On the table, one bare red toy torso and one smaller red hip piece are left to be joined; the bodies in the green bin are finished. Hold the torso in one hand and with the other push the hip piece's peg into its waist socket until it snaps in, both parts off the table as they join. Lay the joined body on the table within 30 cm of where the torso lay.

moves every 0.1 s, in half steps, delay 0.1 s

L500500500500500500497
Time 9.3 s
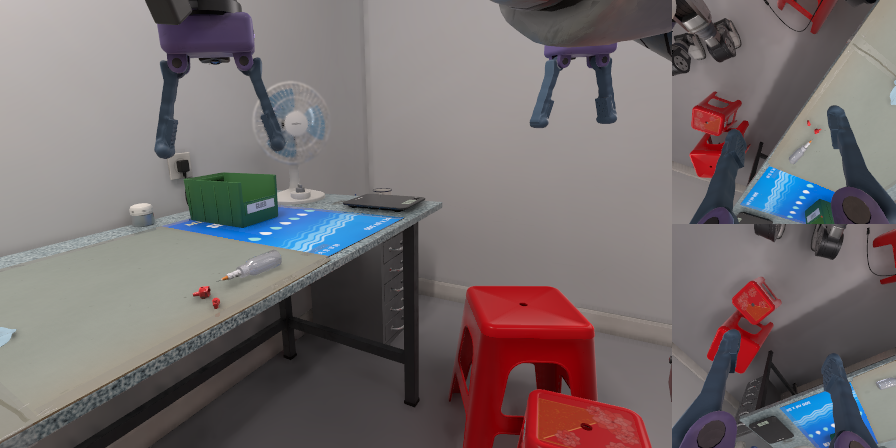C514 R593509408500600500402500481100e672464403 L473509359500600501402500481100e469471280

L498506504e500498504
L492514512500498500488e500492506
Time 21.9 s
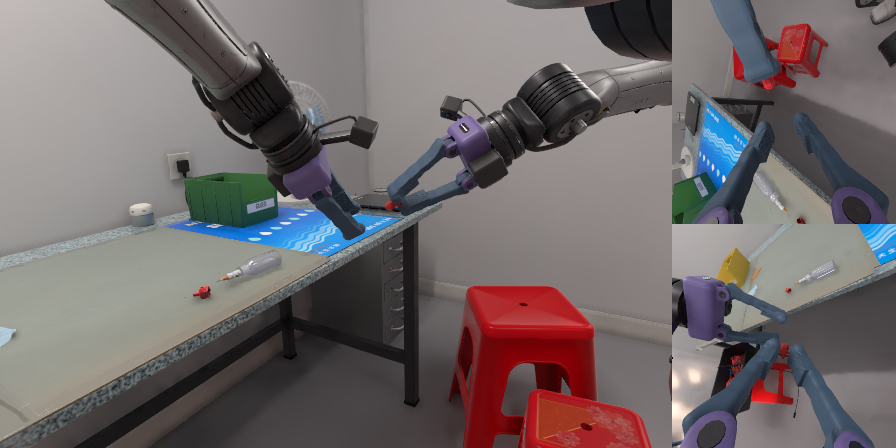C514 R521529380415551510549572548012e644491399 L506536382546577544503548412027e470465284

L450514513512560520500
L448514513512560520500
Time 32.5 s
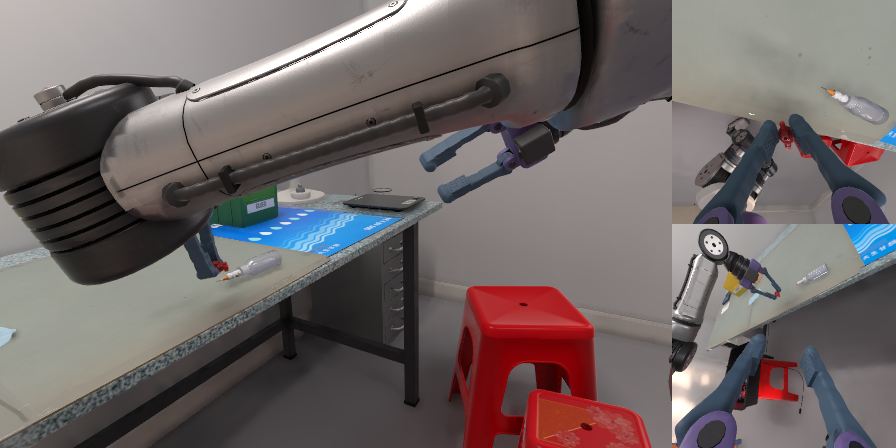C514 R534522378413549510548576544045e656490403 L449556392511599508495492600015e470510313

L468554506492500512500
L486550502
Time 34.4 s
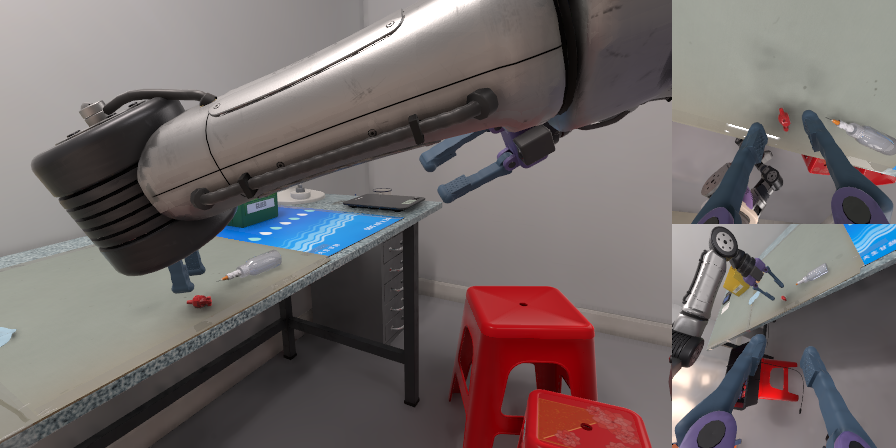C514 R534522378413549510548576544045e656490403 L444556393505600505496495600046e471510316

L500470500
L500486500
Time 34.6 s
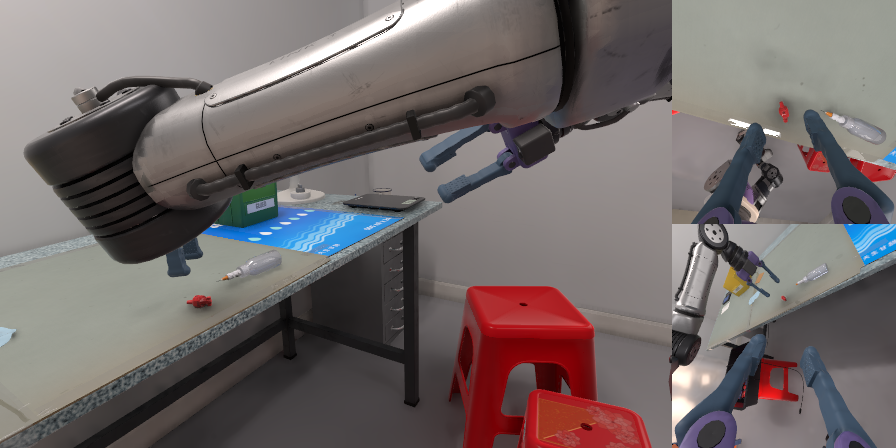C514 R534522378413549510548576544045e656490403 L444550393505600505496495600050e471508316

hold
hold
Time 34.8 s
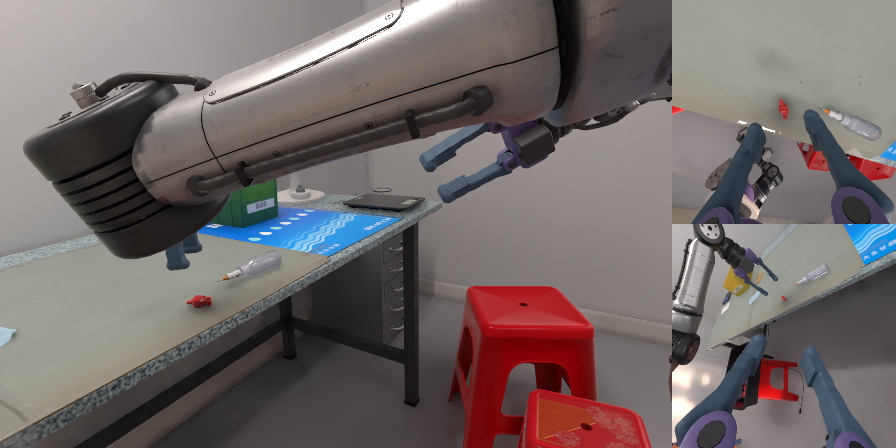C514 R534522378413549510548576544045e656490403 L444549393505600505496495600050e471507316

hold
hold
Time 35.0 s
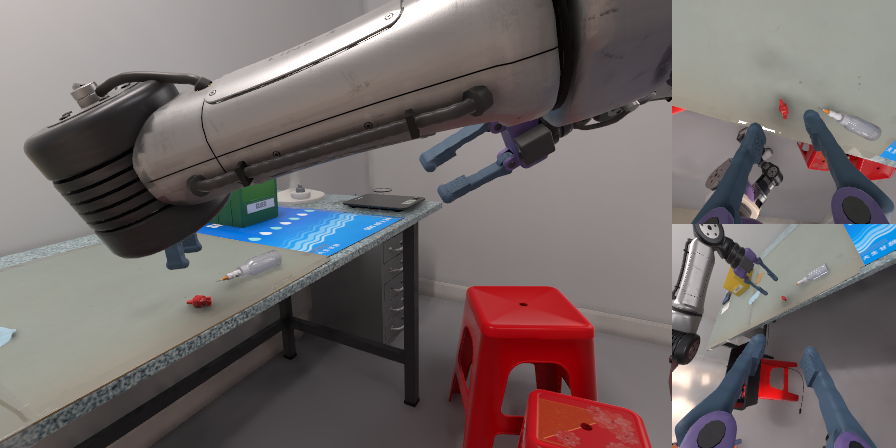C514 R534522378413549510548576544045e656490403 L444548393505600505496495600050e471507317

hold
hold
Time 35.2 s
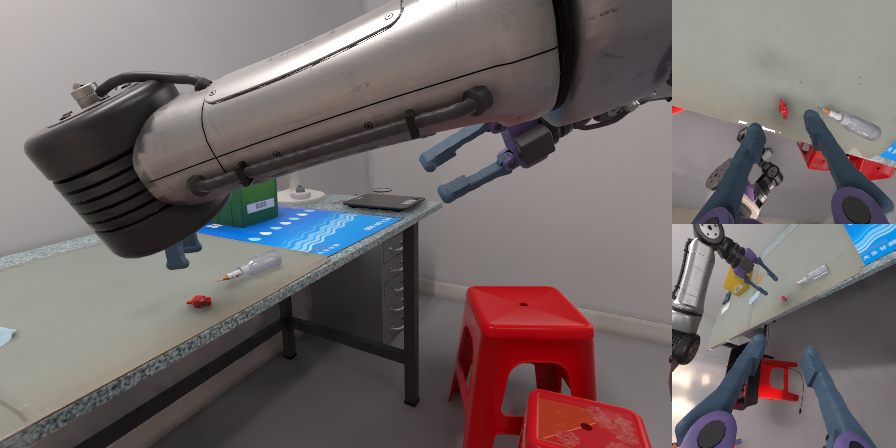C514 R534522378413549510548576544045e656490403 L444549393505600505496495600050e471507317

hold
hold
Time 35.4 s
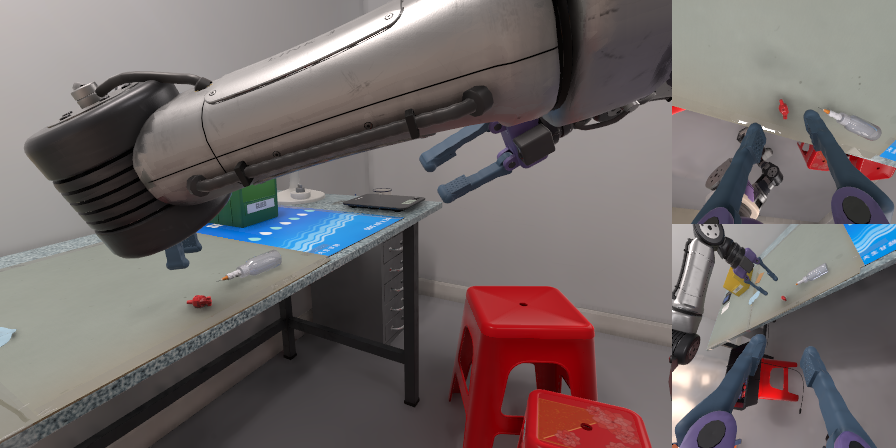C514 R534522378413549510548576544045e656490403 L444549393505600505496495600050e471507317

hold
hold
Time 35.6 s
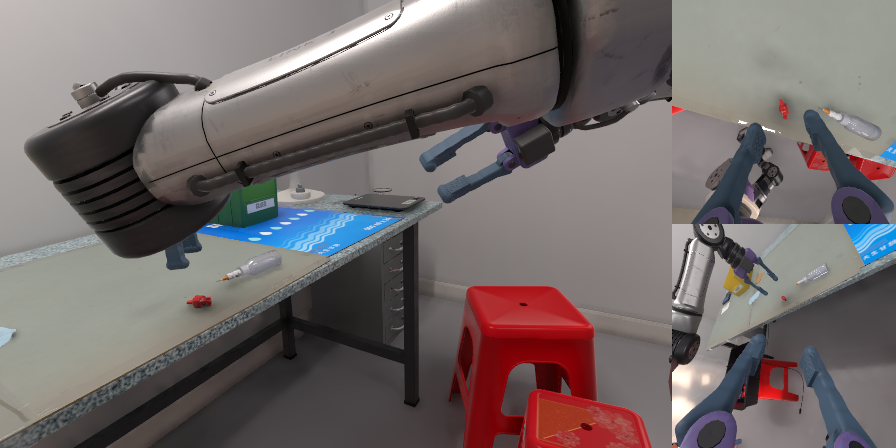C514 R534522378413549510548576544045e656490403 L444549393505600505496495600050e471507317

done
